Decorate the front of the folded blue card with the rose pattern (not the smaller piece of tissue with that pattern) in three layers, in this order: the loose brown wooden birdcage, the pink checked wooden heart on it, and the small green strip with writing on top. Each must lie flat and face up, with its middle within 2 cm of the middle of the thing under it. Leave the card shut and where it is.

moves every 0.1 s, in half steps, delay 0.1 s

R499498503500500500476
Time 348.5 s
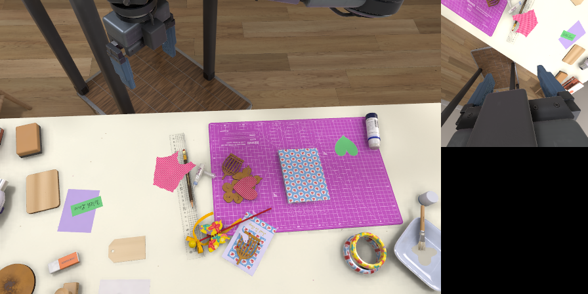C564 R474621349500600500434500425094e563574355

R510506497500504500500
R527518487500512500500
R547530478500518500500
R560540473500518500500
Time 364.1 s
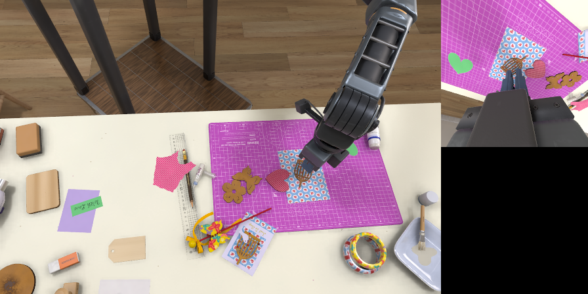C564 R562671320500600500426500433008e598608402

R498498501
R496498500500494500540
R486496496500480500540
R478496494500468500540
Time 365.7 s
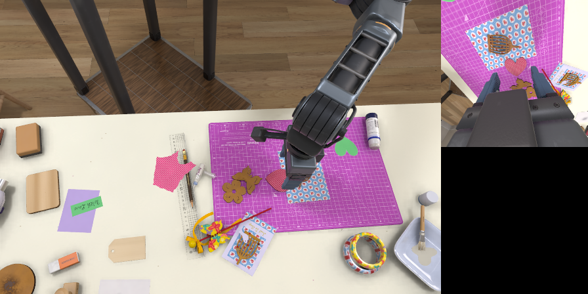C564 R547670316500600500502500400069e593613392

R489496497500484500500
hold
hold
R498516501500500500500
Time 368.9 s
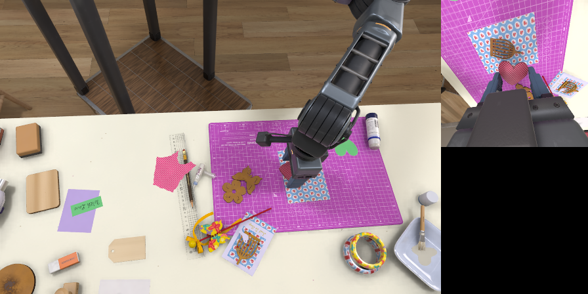C564 R553673317500600500502500400058e595613395

R547494515500518500500
R527498508
R509498504e500506504
hold
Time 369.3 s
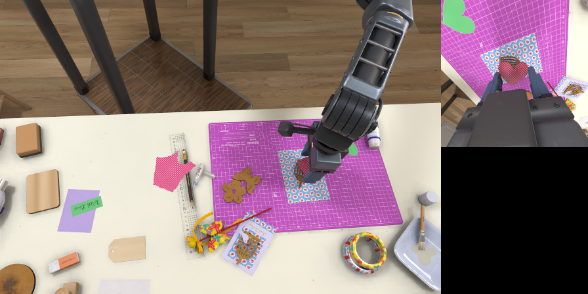C564 R561672319500600500492500400058e597611402

hold
R497510499
R497524499500502500500
R496528500
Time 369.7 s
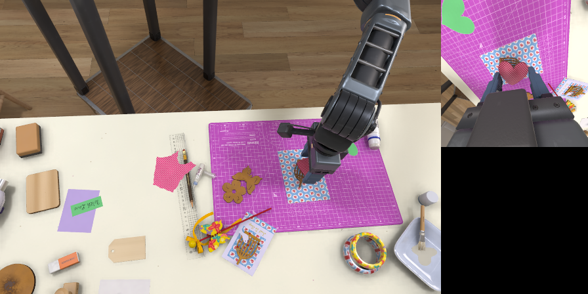C564 R561674319500600500492500400058e597612402

R498526501
R498528501
R498528501
R498518501
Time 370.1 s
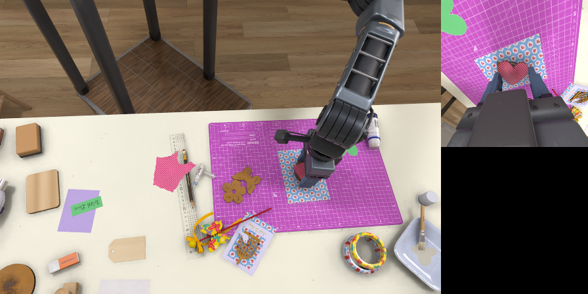C564 R561681319500600500491500400058e596617402

R500510500500500500510
R498504501500500500508
R498498501
hold
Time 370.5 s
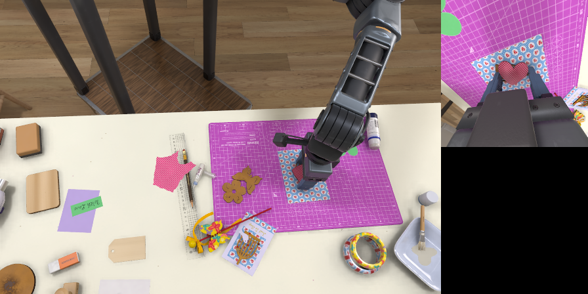C564 R561683319500600500491500400061e596617402

hold
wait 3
R498484501
R496468500499500498495
R487448498499506498500
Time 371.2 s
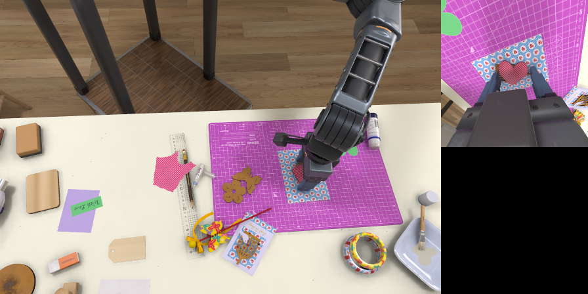C564 R561682319500600500491500400066e596617402

R475434496499514498500e501468481
R448434490499516498495e495474471
R423446486499516498500
R405466483500516496495
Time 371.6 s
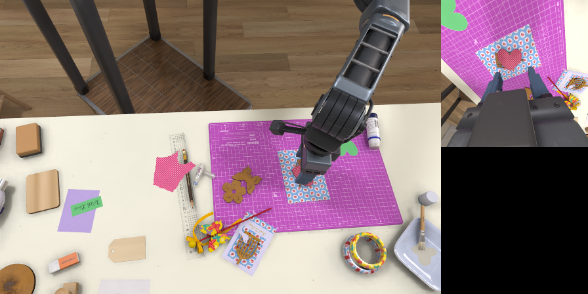C564 R555670318501600499483499401056e596611398

R401482483500516496500
R398492482499516498495
R400496481499516498500
R400498481499516498495
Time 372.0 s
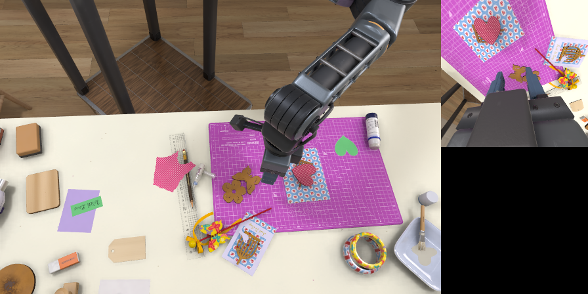C564 R532666314503600498470499405046e588608380

R398498482499516498500e449508430
R398496482496516498495
R398496482496516498500
R398496482499516498495
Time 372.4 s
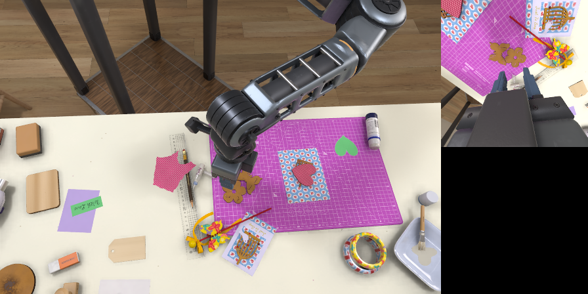C564 R510666310505600496458499409036e576608366

R398498482499516498500
R400498481499516498500
R400498481498516497500
R400498481496516498500e421502446
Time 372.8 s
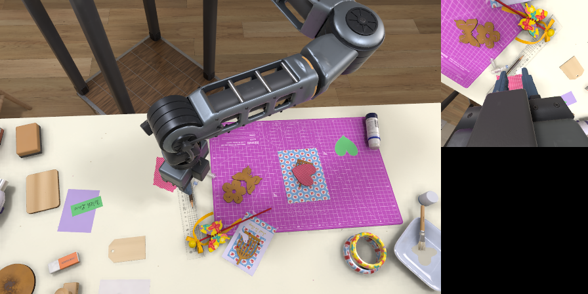C564 R490666306506600495449499414031e564607355

R398498482497516499500e420504451
R399502484499516498500e414502454
R399504484498516497500
R401506483496516498500
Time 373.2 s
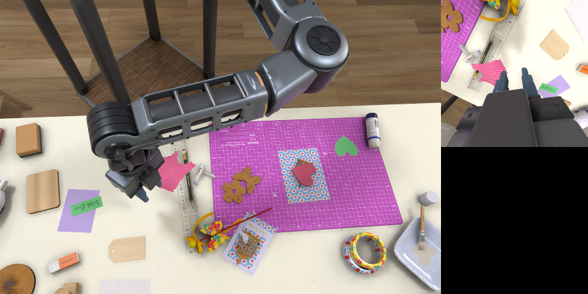C564 R465667302508599493438500422031e541607342

R400506481497516499500
R403510484499516498500
R409510485499516498500
R424508488497516499500
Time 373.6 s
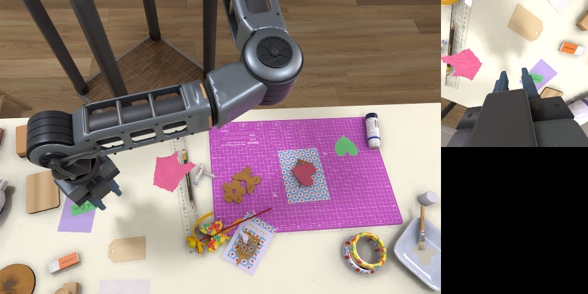C564 R447669299509599492430500429031e525606337

R447504491497514499500
R472500495497508499500
R491498500497504499500
hold
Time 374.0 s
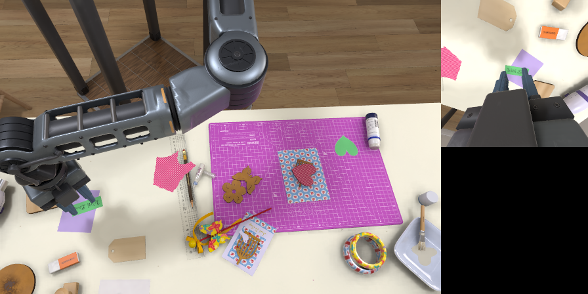C564 R434671296509599490423500436031e513606335

R501496502
hold
hold
hold
R502496503
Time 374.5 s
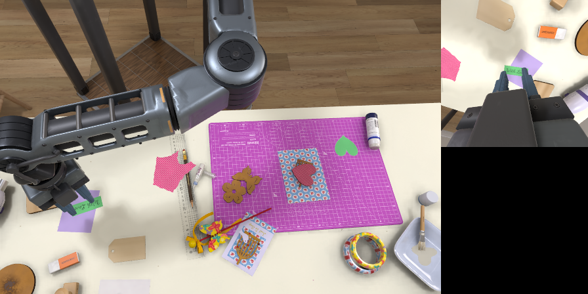C564 R434671296509599489423500436031e513606335

hold
hold
hold
R504516495
R508536491502498499500
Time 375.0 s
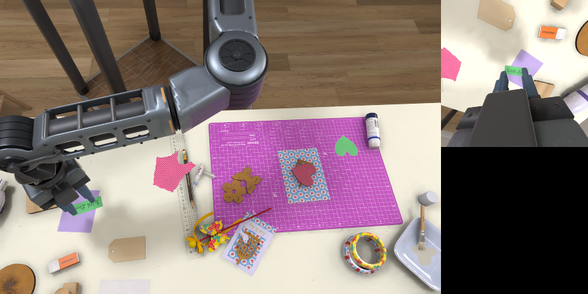C564 R435671297509599489423500436031e513606335

R508546491
R504542495e496532505
R502538499
R500530500
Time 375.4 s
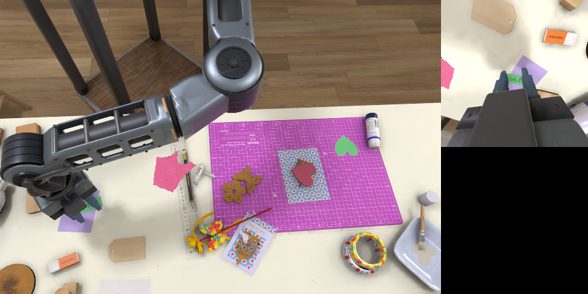C564 R436680294510599490424501436031e513611336

R501520502
R501510502
R501506502
R501506502500500500540
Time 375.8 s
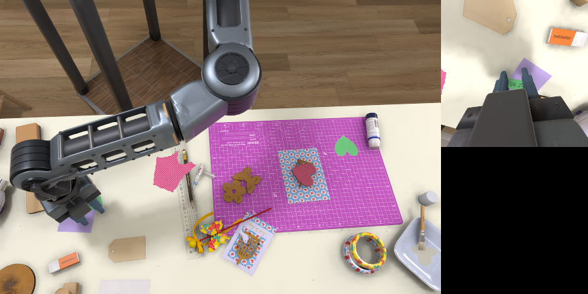C564 R436685294509599490424501436031e512614336

R502506503500500500540
R505506504499500498540
R507506508499500498540
R509506508499500498540
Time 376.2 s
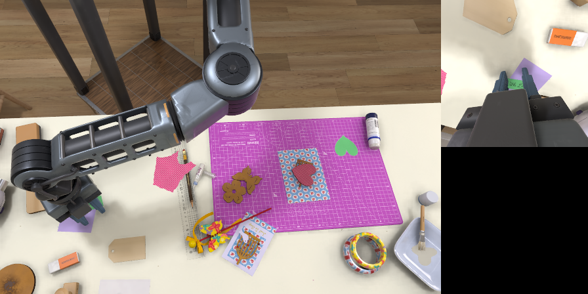C564 R437685295509599490423500436042e513614336

R510506510500500500540
R510506513502500499540
R510506513502500499533
R511506512
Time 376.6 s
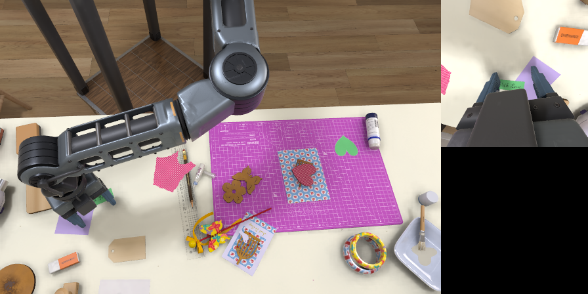C564 R439685296509599490424500436073e516614337

R511506512
R511506512
R512506514
R512506514499498498500
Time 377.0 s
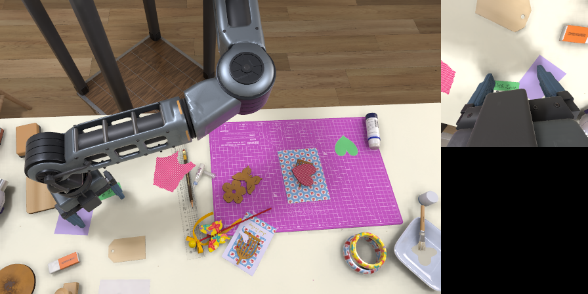C564 R441685298508599490423500436093e518614337

hold
R503506505
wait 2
R502500503496502505500
R505496504490502510500
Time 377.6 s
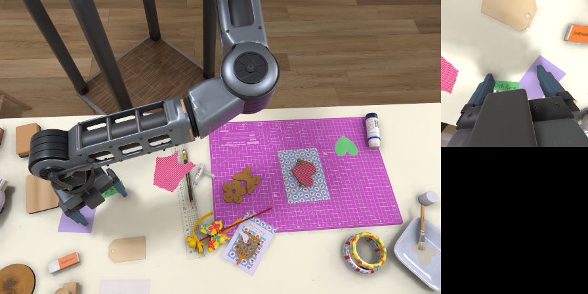C564 R442685299509599490424500435093e520614337

R509496500
R513500495
R522500490498500501500
R529500486
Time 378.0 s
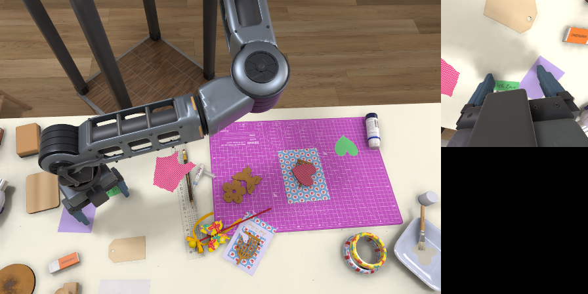C564 R444684299504599486424494436093e525615338

R531500485
R529500486
R525500488
R520500491
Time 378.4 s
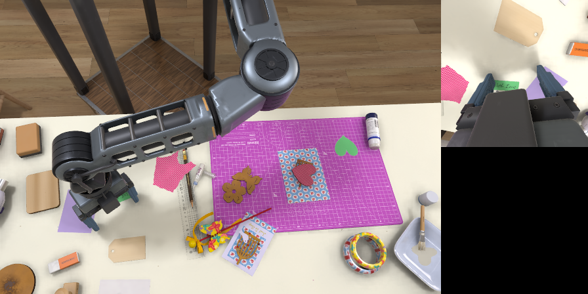C564 R450684295504599486424494435093e530614339

R512490498
R505478504498502501495
R502472515504512502500
R502474524510524501500
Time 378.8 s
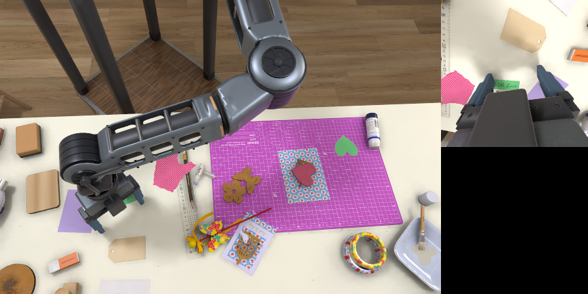C564 R452682294504599486423494436093e532613340

R502480529513530502500e514498504
R503484533514532501500
R504490535514532501495
R504492532513528499500
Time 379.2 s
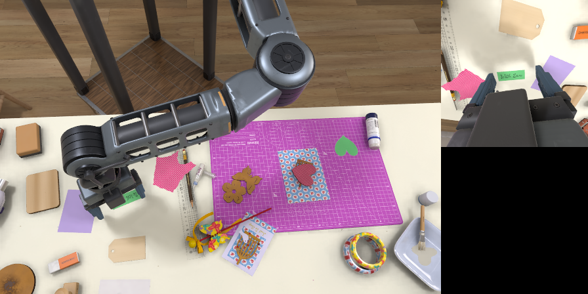C564 R453678301500600495410498456084e536611340

R503494521509518500500
hold
hold
hold
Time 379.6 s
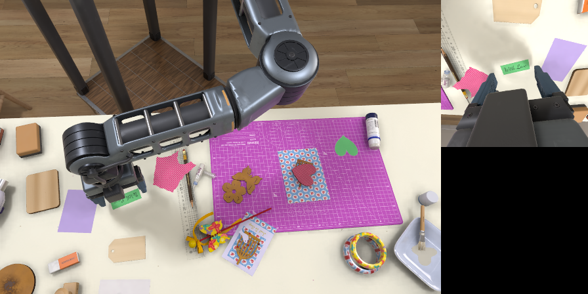C564 R454677304500600500406500465083e536611341

hold
hold
R498498504
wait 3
R500510500500492500500
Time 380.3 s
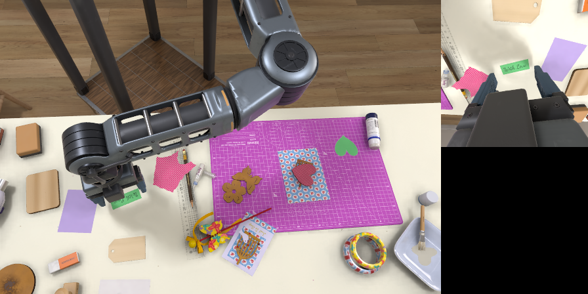C564 R454678304500600500406500465083e536611341

R499524498500488500500
R499530498498490501500
R500526500
R499520503500500500500
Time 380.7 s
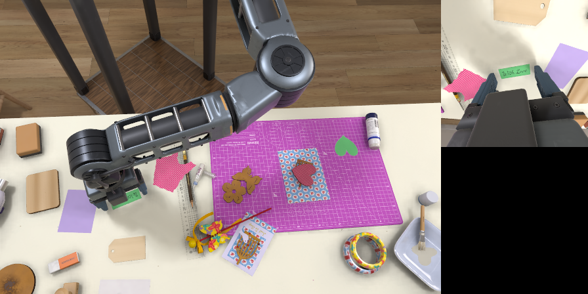C564 R454684304500600500409500459083e535614341

R498510501
R498502501
hold
R501500502
R501500502500500500481
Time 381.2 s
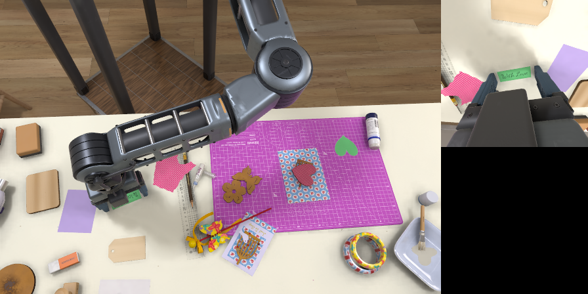C564 R454685304500600500408500460083e535615341

hold
hold
hold
hold
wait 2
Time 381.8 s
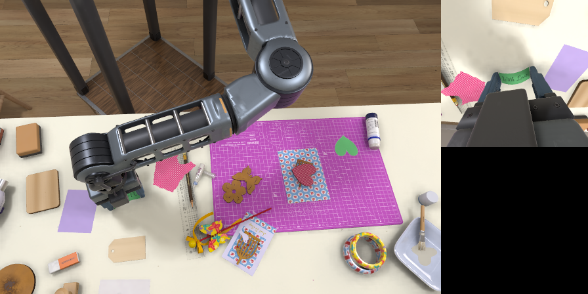C564 R454685304500600500408500460063e535615341

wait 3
R499488503
R501470502
R508446502
R519430505
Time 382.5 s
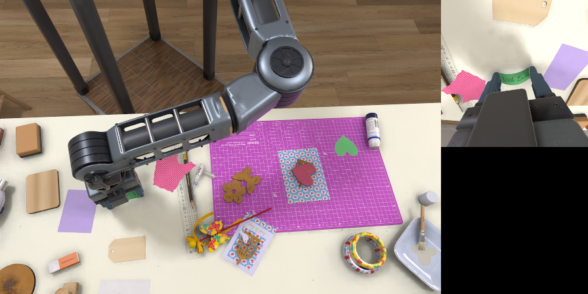C564 R454683304500600500408500460064e535614341

R546428508e546468513
R574436513e570474527
R592458517e581484537
R600476519
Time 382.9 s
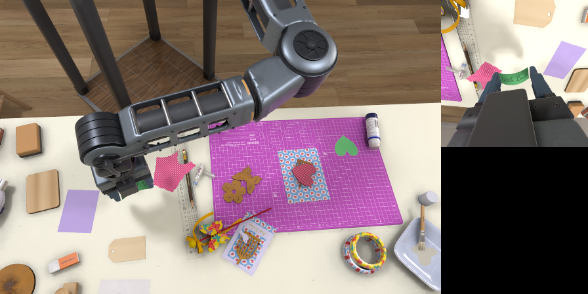C564 R464669305500600500408500460064e545607344

R603490520
R605496519
R606498520
R608498520
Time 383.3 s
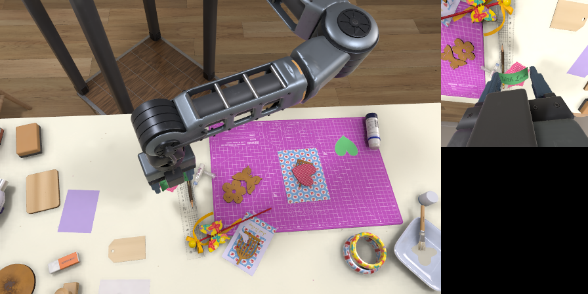C564 R489666309499600500408499460064e568605358

R605496519
R604496517
R604498517e557502569
R605500519
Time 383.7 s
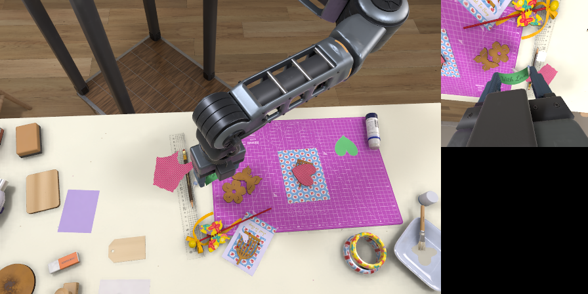C564 R512666312499600500408499460064e583604373

R605502519
R605502519
R605506519
R603508520
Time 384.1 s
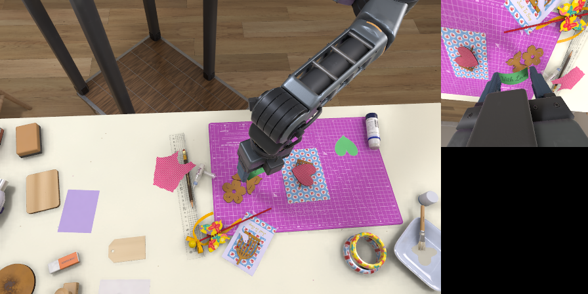C564 R533667315499600500408499460064e591603384

R599510517
R591510515
R572510514e516510544
R553508512
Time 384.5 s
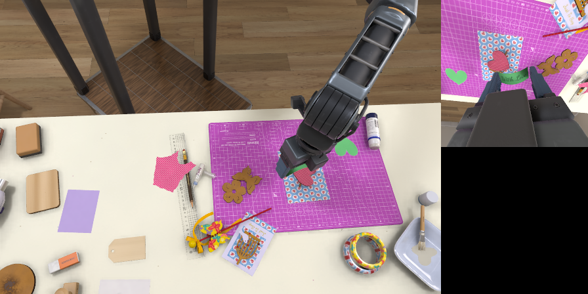C564 R554670318499600500408499460064e597603398

R526502506
R508498502
hold
hold
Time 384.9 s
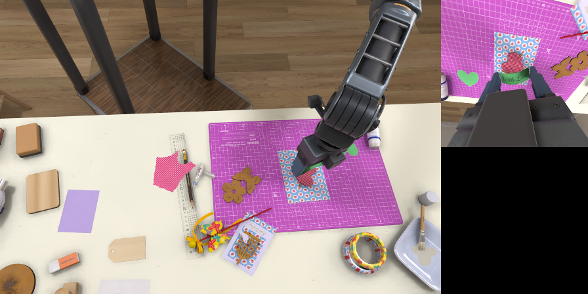C564 R562671320499600500408499460064e599604402

hold
hold
R497496499
R496496498
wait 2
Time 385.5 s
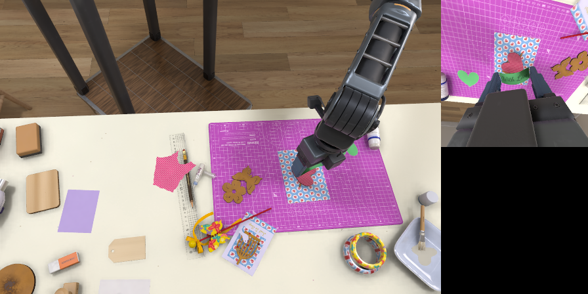C564 R562671319500600500408500460064e599604401

R498496501
hold
R498504501
R498516501
R501526502
R501528502499500498500
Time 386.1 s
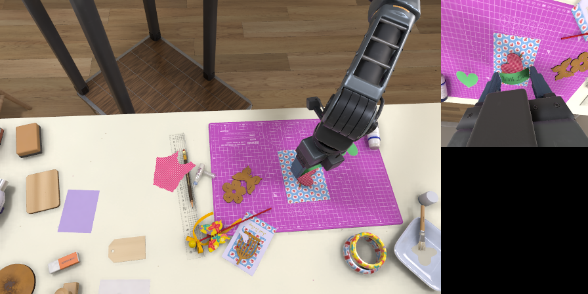C564 R561674319500600500408500460064e598606401

R500528500
R498528501
R498522501
R498514501
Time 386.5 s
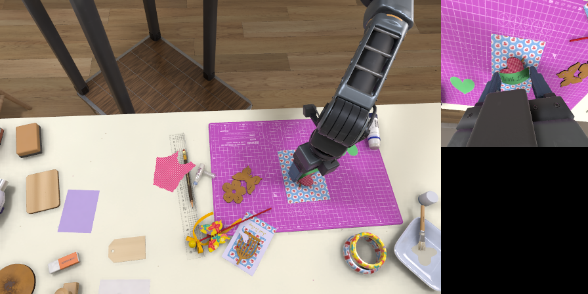C564 R562681319500600500408500460064e598609401

R498506501500500500518
hold
hold
hold
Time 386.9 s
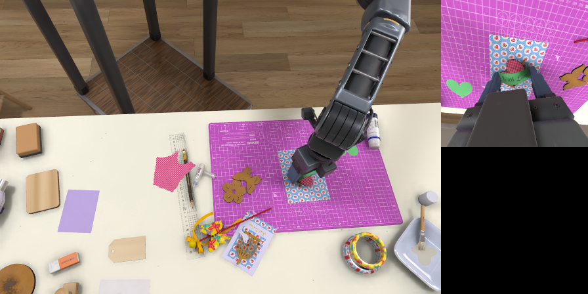C564 R562682319500600500408500460064e598610401

hold
hold
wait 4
R501498502
hold
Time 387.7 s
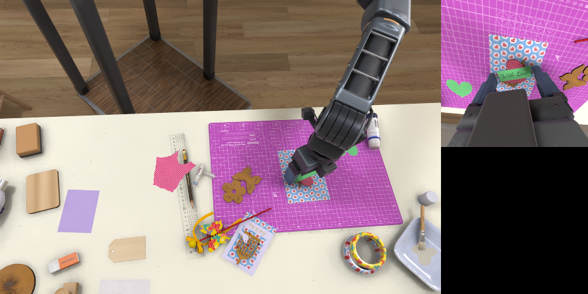C564 R562682319500600500408500460082e598610401

hold
hold
R498482501
R498468501500500500512
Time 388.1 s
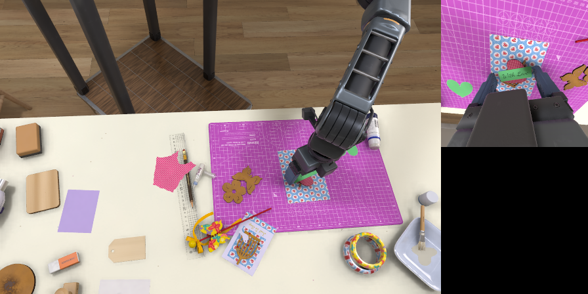C564 R562681319500600500408500460082e598609401

R498452501
R498440504
R493436508
R493438511e505472504
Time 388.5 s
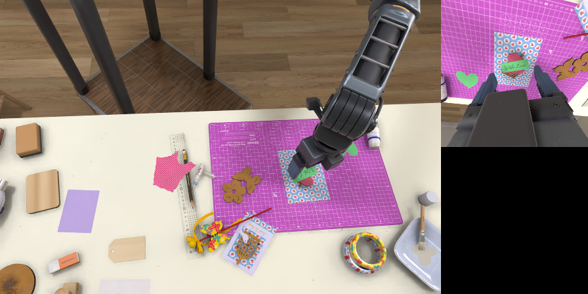C564 R562672320500600500409500460085e599605402

R490438515e505476509
R489440520
R486446524
R486458524
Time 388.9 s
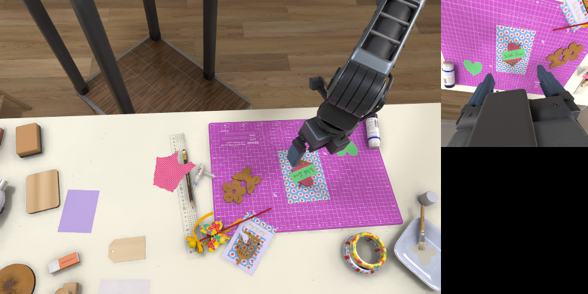C564 R559658324500600500408500460094e600597405

R492474514
R497490506
hold
hold
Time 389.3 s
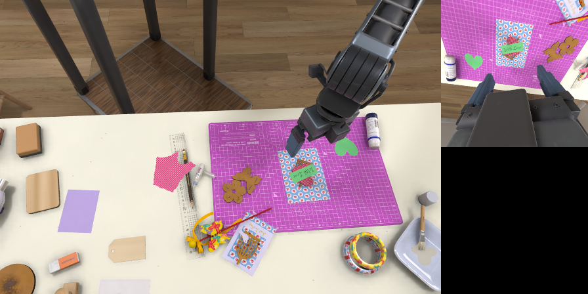C564 R559655326500600500408500460094e601595406

hold
hold
hold
hold
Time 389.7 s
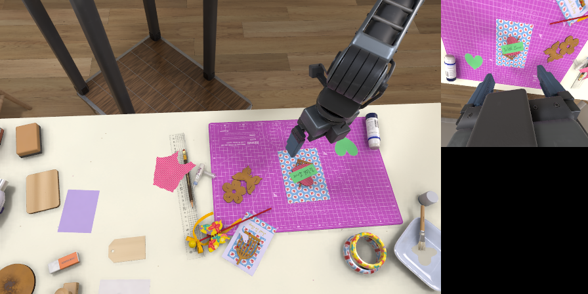C564 R559655326500600500408500460094e601595406

hold
hold
hold
hold
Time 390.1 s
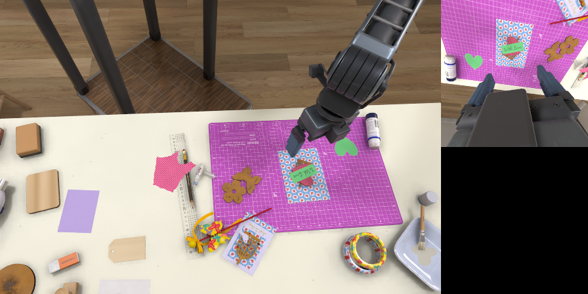C564 R559655326500600500408500460094e601595406

done
